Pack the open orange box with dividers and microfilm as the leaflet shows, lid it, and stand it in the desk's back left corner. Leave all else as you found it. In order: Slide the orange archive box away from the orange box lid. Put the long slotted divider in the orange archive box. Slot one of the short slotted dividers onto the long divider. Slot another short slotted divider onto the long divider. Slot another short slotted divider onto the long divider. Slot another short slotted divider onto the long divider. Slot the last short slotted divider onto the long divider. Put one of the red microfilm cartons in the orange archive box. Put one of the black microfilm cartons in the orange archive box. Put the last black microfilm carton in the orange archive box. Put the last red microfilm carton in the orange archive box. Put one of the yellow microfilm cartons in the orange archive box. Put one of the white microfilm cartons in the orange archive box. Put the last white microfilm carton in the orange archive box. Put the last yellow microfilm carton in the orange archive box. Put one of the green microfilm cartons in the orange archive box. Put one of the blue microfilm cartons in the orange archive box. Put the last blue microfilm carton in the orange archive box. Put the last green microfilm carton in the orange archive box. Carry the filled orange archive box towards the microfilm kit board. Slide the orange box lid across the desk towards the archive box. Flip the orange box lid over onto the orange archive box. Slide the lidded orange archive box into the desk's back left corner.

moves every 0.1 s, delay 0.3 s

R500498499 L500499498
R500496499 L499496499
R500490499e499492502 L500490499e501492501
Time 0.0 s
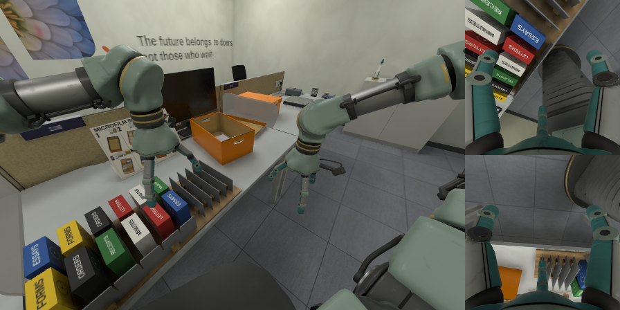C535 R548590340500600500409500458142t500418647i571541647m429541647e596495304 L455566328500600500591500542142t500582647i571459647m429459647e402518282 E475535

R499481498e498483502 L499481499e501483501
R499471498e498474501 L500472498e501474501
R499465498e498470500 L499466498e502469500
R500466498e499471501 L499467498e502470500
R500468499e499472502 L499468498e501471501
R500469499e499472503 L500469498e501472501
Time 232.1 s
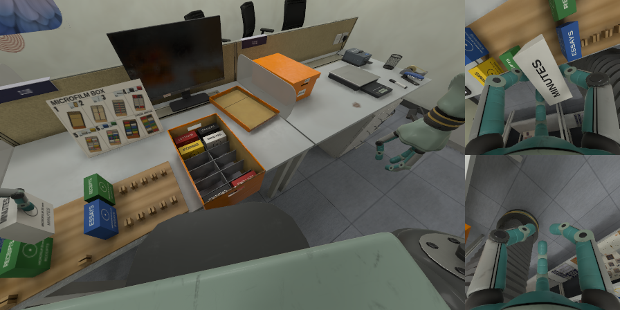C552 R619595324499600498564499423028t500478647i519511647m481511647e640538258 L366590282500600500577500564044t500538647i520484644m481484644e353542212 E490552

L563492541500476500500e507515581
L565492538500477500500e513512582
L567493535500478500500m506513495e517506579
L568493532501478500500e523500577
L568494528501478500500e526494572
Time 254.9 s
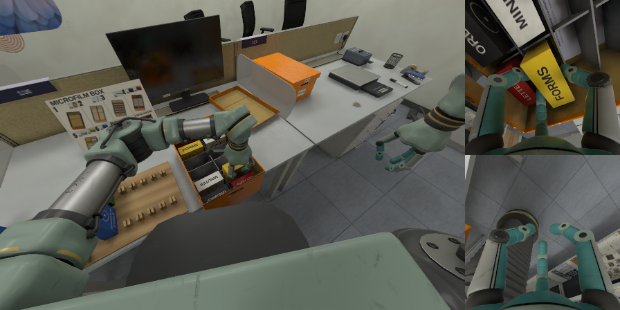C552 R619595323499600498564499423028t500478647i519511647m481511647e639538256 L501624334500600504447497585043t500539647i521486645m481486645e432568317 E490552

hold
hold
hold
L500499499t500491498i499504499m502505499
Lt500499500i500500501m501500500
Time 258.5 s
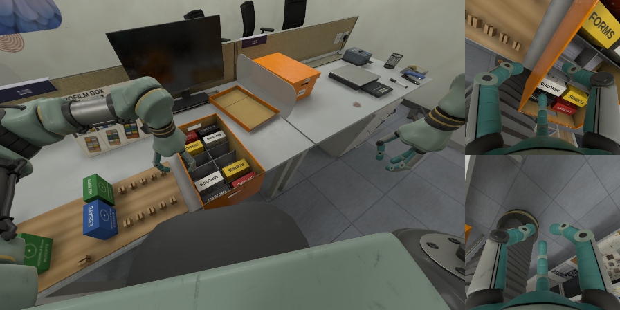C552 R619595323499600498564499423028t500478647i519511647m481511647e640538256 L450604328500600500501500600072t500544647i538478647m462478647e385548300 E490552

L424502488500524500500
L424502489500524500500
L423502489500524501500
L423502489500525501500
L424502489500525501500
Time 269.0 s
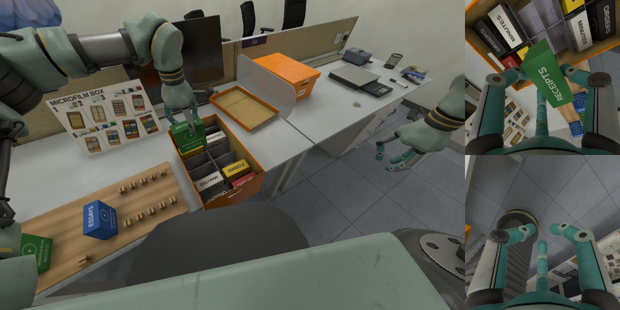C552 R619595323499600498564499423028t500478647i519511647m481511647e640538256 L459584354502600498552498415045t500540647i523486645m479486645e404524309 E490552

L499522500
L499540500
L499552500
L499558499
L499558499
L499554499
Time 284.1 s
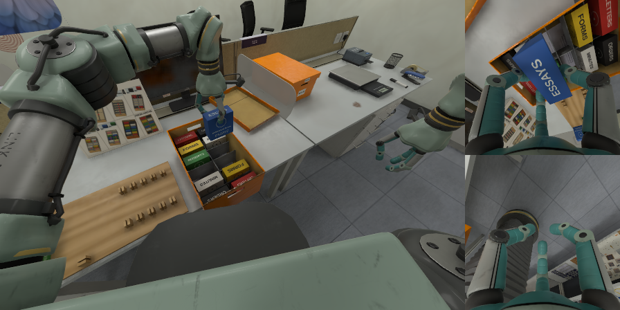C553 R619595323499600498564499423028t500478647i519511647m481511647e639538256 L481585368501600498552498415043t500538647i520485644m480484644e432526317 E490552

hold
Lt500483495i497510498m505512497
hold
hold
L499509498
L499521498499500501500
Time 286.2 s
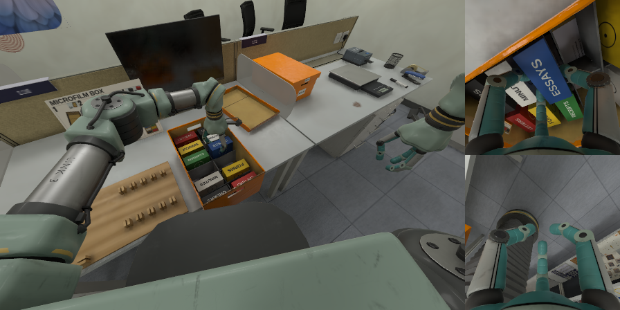C553 R619595323499600498564499423028t500478647i519511647m481511647e639537256 L481625368500600497552497415043t500539647i520485644m480485645e432553319 E490552

hold
hold
Lt500487496i497505498m503509497
Lt500495499i499502499m501503499
Lt500501500i501500500m499500500
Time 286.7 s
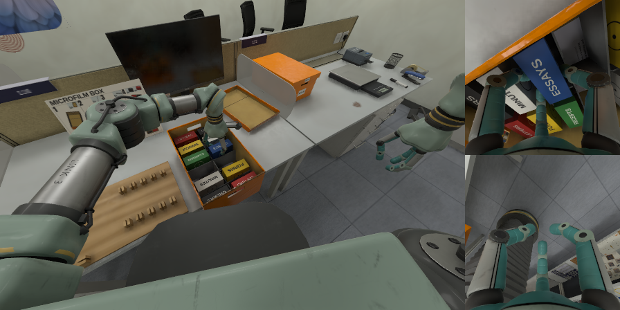C552 R619595323499600498564499423028t500478647i519511647m481511647e639538256 L481629368500600498552498415043t500539647i520485644m480485645e432555319 E490552

Lt500502500i502499500m498499500
Lt500503500i503499500m497499500
Lt500503500i504498500m496498500
Lt500507499i515494501m484493501
Lt500505500i518493502m485494502
Lt500501500i517494502m488496502
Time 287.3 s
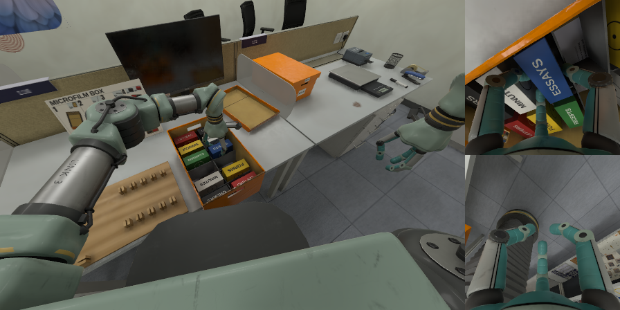C552 R619595323499600498564499423028t500478647i519511647m481511647e639538256 L481629368500600498552498415048t500542647i522484644m479484645e432555319 E490552

Lt500496500i506498501m495499501
Lm498500500
Li498501500
L499497499
L499489499
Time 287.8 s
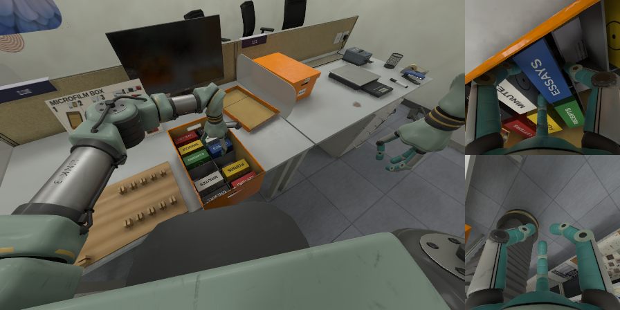C552 R619595323499600498564499423028t500478647i519511647m481511647e639538256 L481629368500600498552498415074t500546647i540477647m463478647e432555319 E490552

L499479499
L499467499
L499458498
L498447498501500500500
L494441495502499500500
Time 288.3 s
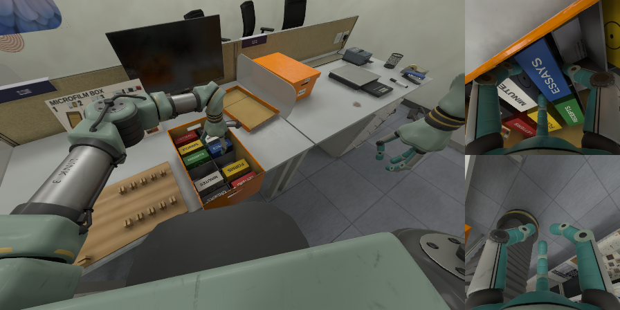C553 R619595323499600498564499423028t500478647i519511647m481511647e639538256 L481627368500600498552498415072t500544647i538478647m463478647e432553319 E490552

L479447487502495500500e472469494
L461459478501491500500
L445476470501487500500
L436489466500485500500
L433496464500484500500
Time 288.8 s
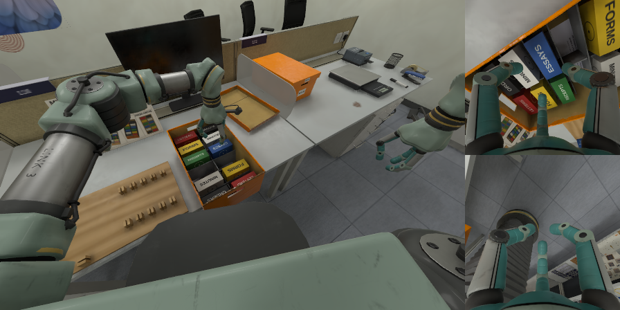C553 R619595323499600498564499423028t500478647i519511647m481511647e639538256 L479608367500600500553499415072t500544647i538478647m462478647e428541319 E490552

L432499464499484500500
L432500463499484500500
L432501463499484500500e438505462
L431501462500484500500
L431501463500485500500
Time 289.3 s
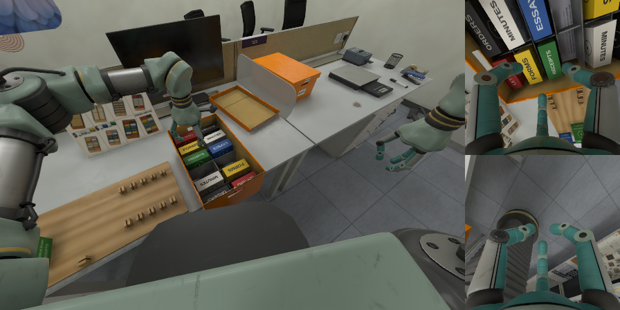C552 R619595323499600498564499423028t500478647i519511647m481511647e640538256 L457603356500600501568500426072t500544647i538478647m462478647e402538310 E490552

L431501463500485500500
L431501463499484500500
L432501463499484500500
L432501463499484500500
L432501463499484501500
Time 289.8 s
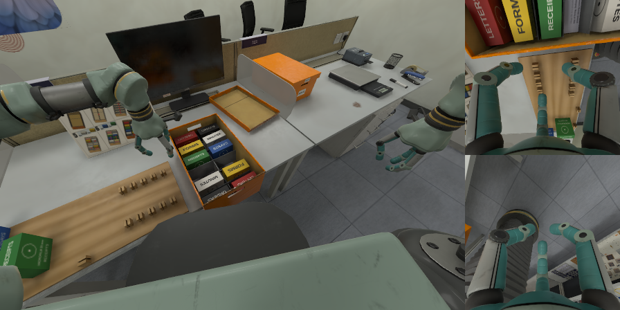C552 R619595323499600498564499423028t500478647i519511647m481511647e640538256 L431604342501600501581500442072t500544647i538478647m462478647e379539294 E490552

L431501463500484501500
L431501463500484500500
L431501463500484500500
L432501463500484500500
L432501463499484500500
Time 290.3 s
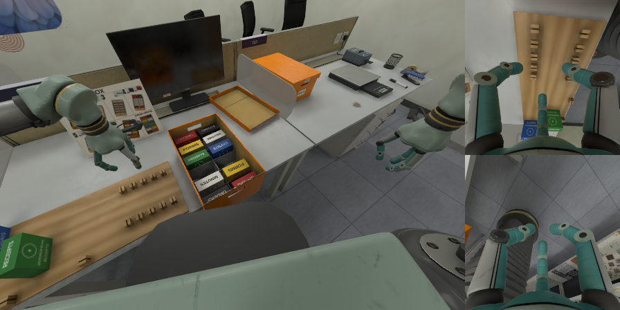C552 R619595324499600498564499423028t500478647i519511647m481511647e640538257 L405604329500600500592500461072t500544647i538478647m462478647e362540273 E490552

L432501463499484500500
L432501463499484500500
L432501463500484501500
L432501463500484501500
L432501463500484501500
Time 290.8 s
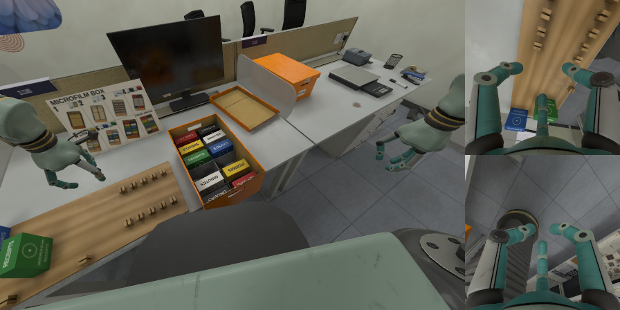C552 R619595324499600498564499423028t500478647i519511647m481511647e640538257 L379605315501600500598499481072t500544647i538478647m462478647e354542250 E490552

L432501463500484500500
L432501463500484500500
L432501463500484501500
L432501463500484501500
L432501463500484501500
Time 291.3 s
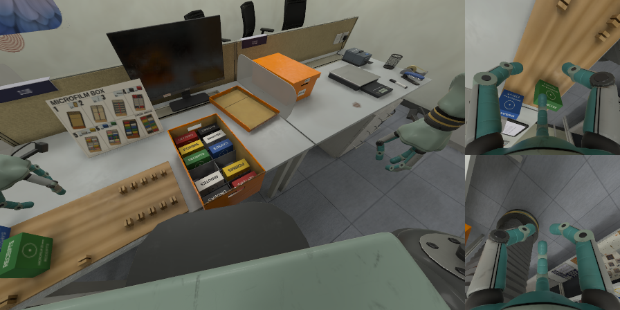C552 R619595324499600498564499423028t500478647i519511647m481511647e640538257 L353606302501600500600499502072t500544647i538478647m462478647e351545232 E490552

L432501463500484500500
L432501463500484501500
L432501463500484501500
L433501463499484501500
L437504465499484501500
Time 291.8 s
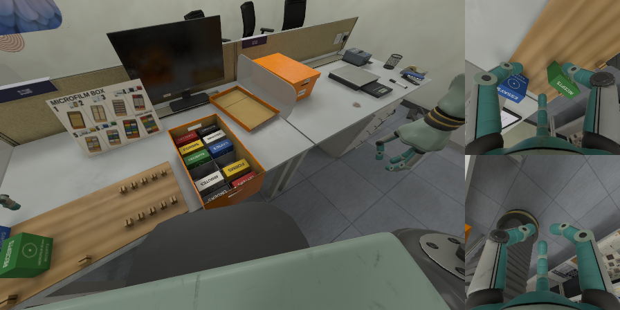C552 R619595324499600498564499423028t500478647i519511647m481511647e640538257 L327607289501600500597499523072t500544647i538478647m462478647e351547223 E490552

L443508468500485501500
L457515476500487501500
L471519483500489501500
L485516491
hold
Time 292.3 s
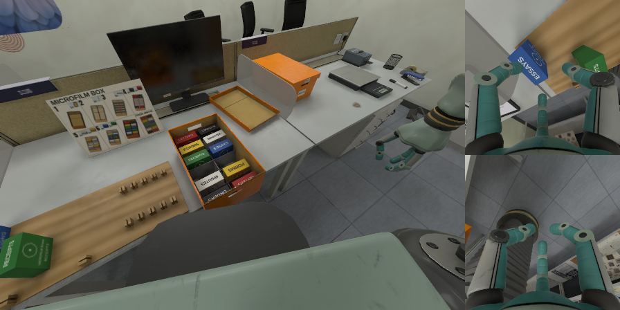C552 R619595324499600498564499423028t500478647i519511647m481511647e640538257 L302608276501600500590499543072t500544647i538478647m462478647e351547226 E490552

L498503498
hold
hold
hold
hold
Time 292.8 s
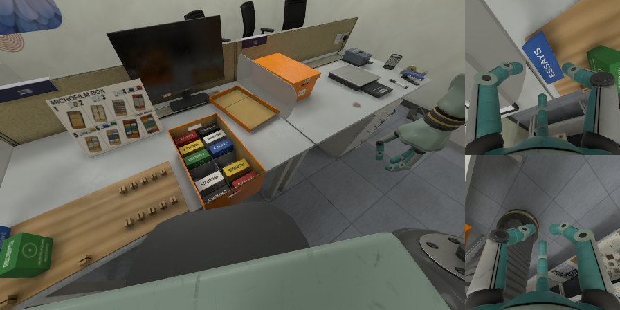C552 R619595324499600498564499423028t500478647i519511647m481511647e640538257 L294614271500600500586500551072t500544647i538478647m462478647e351548231 E490552

hold
L502499500
L503498500
hold
L502498500
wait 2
L501506499
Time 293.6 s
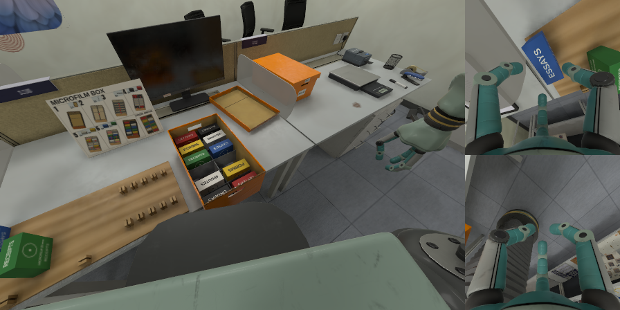C552 R619595324499600498564499423028t500478647i519511647m481511647e640538257 L295614272500600500586500551072t500544647i538478647m462478647e351548231 E490552

L501514499
L501520499500499500500
L501522499
L501522499
L501521499
L501520499
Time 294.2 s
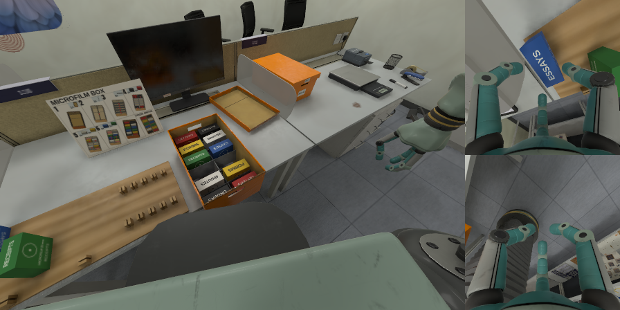C552 R619595324499600498564499423028t500478647i519511647m481511647e640538257 L295617272500600500586500552072t500544647i538478647m462478647e351549231 E490552

L501518499
L501513499
hold
hold
hold
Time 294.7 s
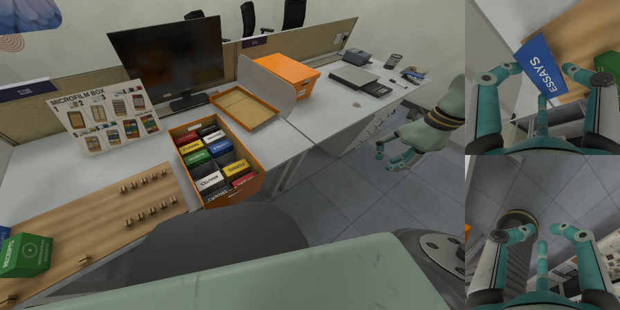C552 R619595324499600498564499423028t500478647i519511647m481511647e640538257 L295626272500600500585500552072t500544647i538478647m462478647e352552233 E490552

hold
Lt500496500i496502500m504502500
Lt500495500m504503500
Lt500495500i496502500m504503500
Lt500495500i496503500m504503500
Lt500495500i496503500m505503500
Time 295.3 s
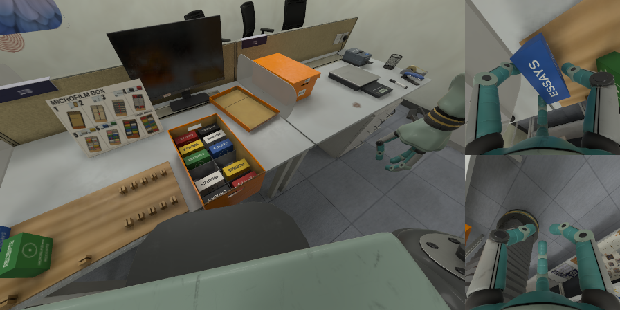C552 R619595324499600498564499423028t500478647i519511647m481511647e640538257 L295628272500600500585500552068t500542647i537479647m464479647e352552233 E490552

Lt500499500i496503500
Li501500500m505503500
Lt500501500i501500500m505503500
Lm505504500
Lm505504500
Lt500496499i496502499m504503498
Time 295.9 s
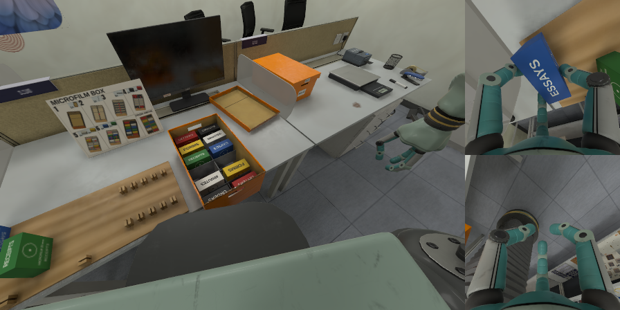C552 R619595324499600498564499423028t500478647i519511647m481511647e640538257 L295628272500600500585500552060t500539647i533481647m469481647e352552233 E490552

Lt500490497i489506497m509506496
Lt500485496i483510495m514510494
Lt500484496i485510495m514511494
Lt500483496i490509497m513512495
Li495509498m509512496
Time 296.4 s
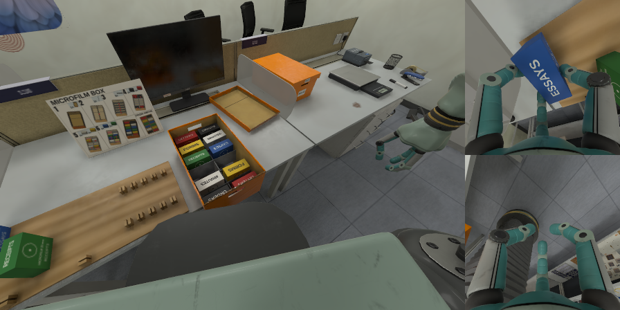C552 R619595324499600498564499423028t500478647i519511647m481511647e640538257 L295628272500600500585500552053t500538646i529482646m475483646e352552233 E490552

Lt500485496i496509498m507513496
Li496510497
Lm506514495
L500497500
L500489500t500484496i497510498m505514496
L501479500
L501465499
L501453499i498510497m504514496
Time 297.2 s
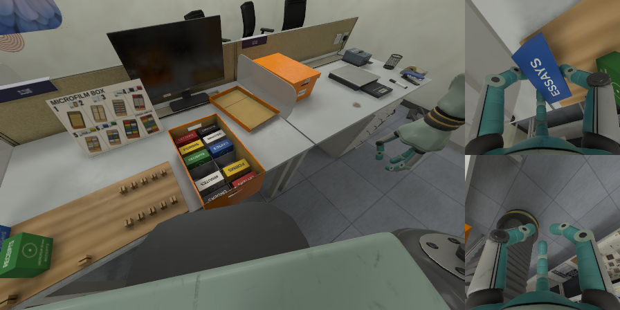C552 R619595324499600498564499423028t500478647i519511647m481511647e640538257 L295628272500600500585500552046t500539647i523485645m479484645e352552233 E490552

L501440499
L502431500i499510498m503514496
L508426502500499500500
L517429505500496500500
L535443512500491500500t500482495i500510498
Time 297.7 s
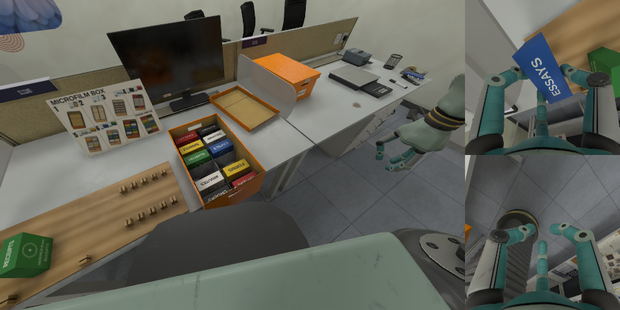C552 R619595324499600498564499423028t500478647i519511647m481511647e640538257 L295613272500600500585500552046t500539647i523486645m478485645e351549231 E490552

L551461518500486500500
L565476522500483500500
L571485524500482500500
L574489525500481499500
L575491526500481499500
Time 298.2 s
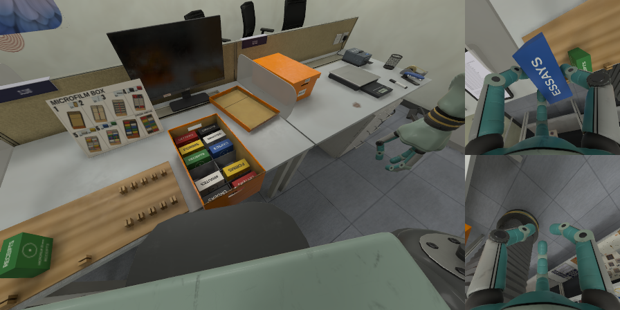C552 R619595324499600498564499423028t500478647i519511647m481511647e640538257 L305591276500600500580500560046t500540647i524486645m478486645e352545225 E490552

L576492527500481499500
L576493526500482499500
L576494526501482499500
L576494526501483499500
L575494526501483499500
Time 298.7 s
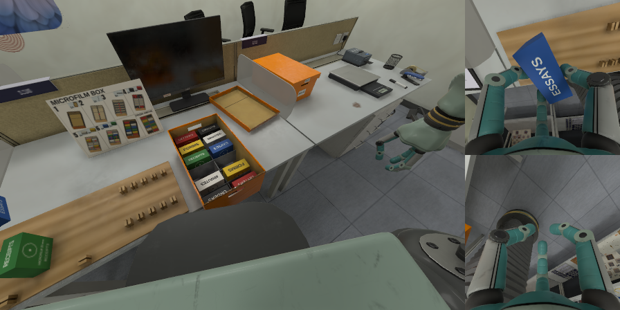C552 R619595324499600498564499423028t500478647i519511647m481511647e640538257 L332587286499600500563500577046t500540647i524486645m478486645e352546220 E490552

L575494526500483499500e500490531
L575495526500482499500e501487537
L575495526500482499500e502486543
L574496525501480499500
L574496525501479499500
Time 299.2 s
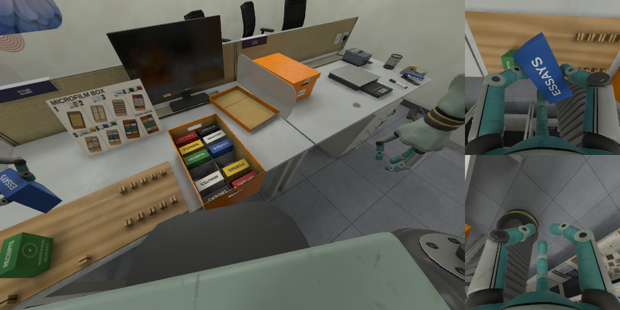C552 R619595324499600498564499423028t500478647i519511647m481511647e640538257 L361586296499600501544500590046t500540647i524486645m478486645e351544227 E490552

L574497525501479499500
L575497526501479499500
L574498526501480499500
L574498526501480499500
L574498525500480499500
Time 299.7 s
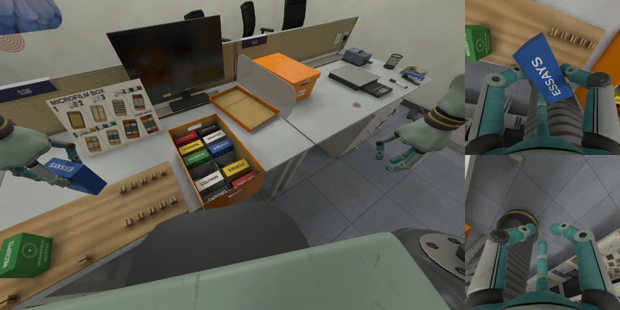C552 R619595324499600498564499423028t500478647i519511647m481511647e640538257 L389585306499600501520499598046t500540647i524486645m478486645e353539245 E490552

L574498525500480499500i501509498m503513497
L575498525500480499500
L574498525501481500500
L574498525501481500500
L574498526501481500500
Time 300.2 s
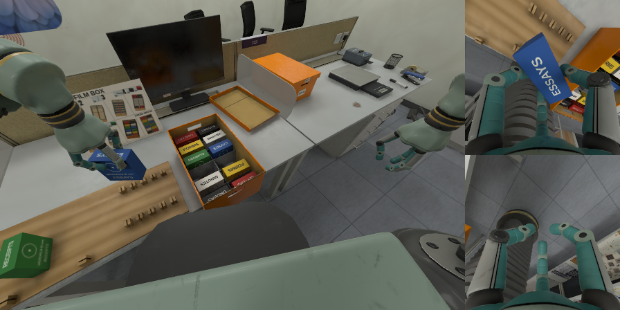C552 R619595324499600498564499423028t500478647i519511647m481511647e640538257 L417584317500600501494499600046t500540647i524486645m479486645e362538271 E490552

L574498526501481499500
L573499525501481499500
L570499524501482499500
L566498522501483499500
L555498519501486500500
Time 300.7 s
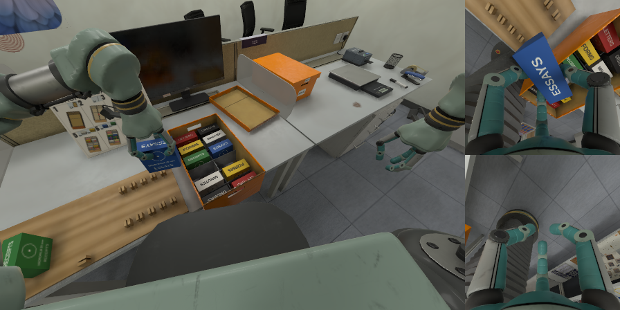C552 R619595324499600498564499423028t500478647i519511647m481511647e640538256 L446584327499600501469498595047t500540647i524486645m479486645e381539296 E490552

L543498514501489500500
L527499508500493500500
hold
hold
hold
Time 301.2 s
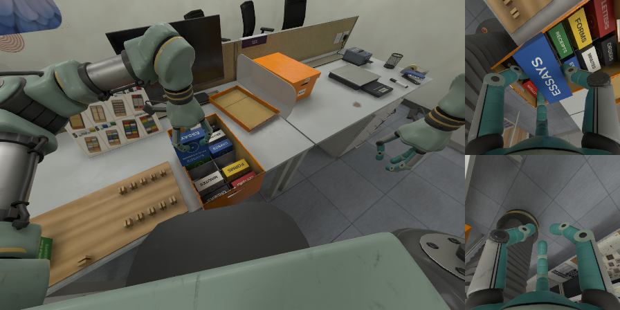C552 R619595323499600498564499423028t500478647i519511647m481511647e639538256 L468584335499600502451498587046t500540647i524486645m479486645e402539311 E490552

L500498499501500499500
hold
hold
hold
hold
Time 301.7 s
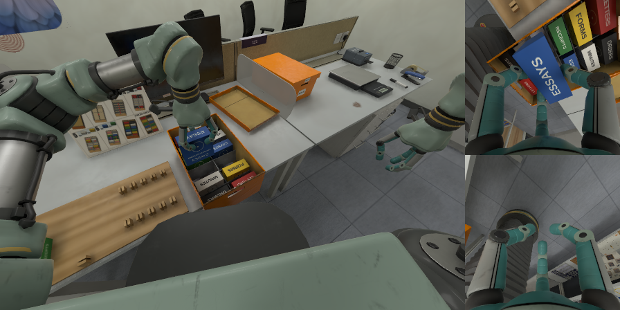C552 R619595323499600498564499423028t500478647i519511647m481511647e640538256 L471584336499600501449498586047t500540647i524486645m479486645e406540312 E490552

hold
hold
L498498498
L497498498
hold
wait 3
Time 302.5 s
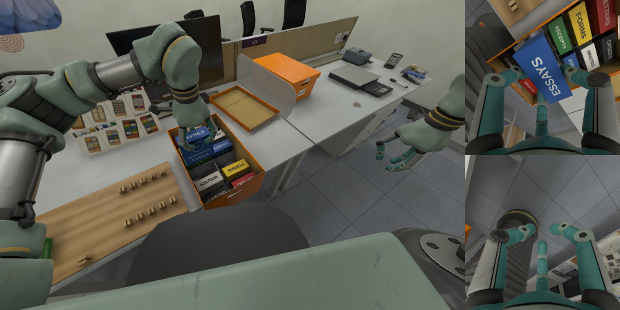C552 R619595323499600498564499423028t500478647i519511647m481511647e640538256 L470584336500600502449498586047t500540647i524486645m479486645e406540312 E490552

L499510498500499501500
L499522498
Re500503503 L499540498500499500500e500534501
L499552499501499500500
L499558499
L499558498
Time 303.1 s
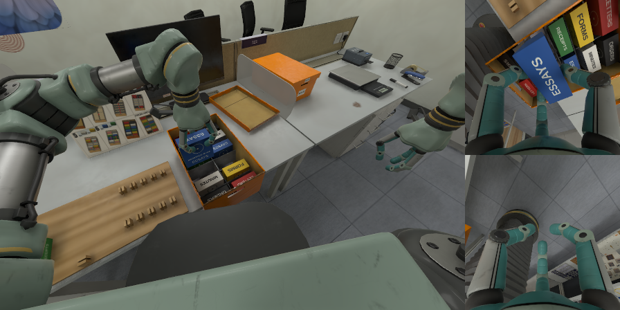C552 R619595323499600498564499423028t500478647i519511647m481511647e640538256 L470588335499600502448498586046t500540647i524486645m479486645e405541312 E490552

L499554498
L499550498
L499546498
L500541498
L500535498
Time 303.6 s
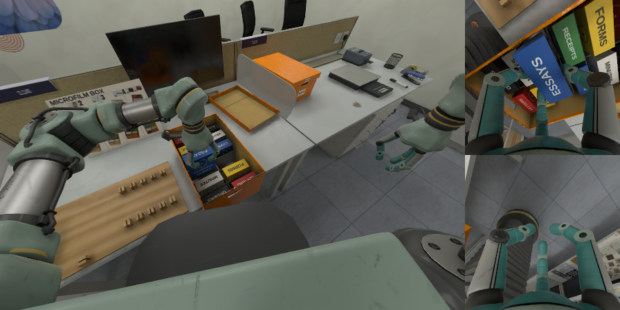C552 R619595323499600498564499423028t500478647i519511647m481511647e640538256 L470609335499600502448498585047t500540647i524486645m479486645e405557312 E490552

L500530498
L500524498
L499518498
L499511499
L499505499
